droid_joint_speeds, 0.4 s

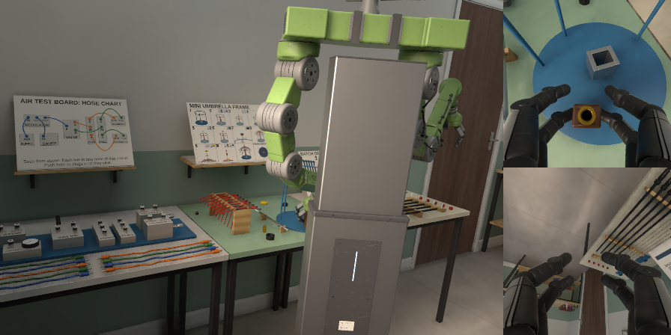R joints 43 -6 61 87 115 154 13, 429 -519 439, 35 -31 -88, 53 84 -9, 39, tips 18 -28 147, 18 27 146, -18 27 146, -18 -27 146. L joints -42 -30 39 66 125 64 -39, 432 52 54, 62 12 -78, 18 -98 0, 45, tips 18 31 147, 18 -31 147, -18 -22 144, -18 21 144. Torso joints 806. Base. Camera -1236 337 639, 98 -1 -22, 0 -100 7

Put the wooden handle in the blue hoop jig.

[0.00, 0.00, 0.00, 0.00, 0.00, 0.00, 0.00, 0.69, 0.000, 0.000, 0.000, 0.000, 0.000, 0.000, 0.000, 0.000, 0.000, 0.000, 0.000, 0.000, -0.18, -0.04, -0.10, 0.07, -0.41, -0.02, 0.42, 0.64, 0.000, 0.000, 0.000, 0.000, 0.000, 0.000, 0.000, -0.019, 0.005, 0.000, 0.018, 0.005, 0.000, 0.000, 0.000, 0.000]
